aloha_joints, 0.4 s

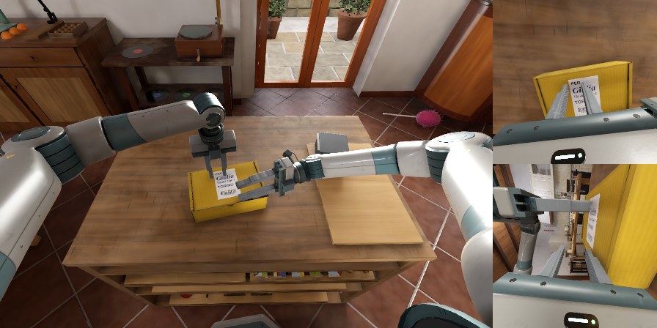R joints 67 42 -111 87 7 53 142, 520 -55 114, -17 98 -7, -8 -8 -99, 52. L joints 75 16 -87 89 73 -88 77, 620 13 94, 3 0 -100, 6 -100 0, 33. Torso joints 766. Base. Head -9 49. Camera 134 -12 688, 65 -10 -75, -15 -99 0
[1.309, 0.275, -1.524, 1.550, 1.282, -1.532, 1.335, 0.26, 1.174, 0.738, -1.932, 1.514, 0.130, 0.925, 2.481, 0.41, 0.766, 0.000, 0.000, 0.000, -0.150, 0.851]

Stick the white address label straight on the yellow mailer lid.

[1.273, 0.287, -1.522, 1.601, 1.297, -1.546, 1.372, 0.26, 1.360, 0.960, -2.039, 1.658, 0.013, 0.824, 2.610, 0.47, 0.766, 0.000, 0.000, 0.000, -0.152, 0.850]
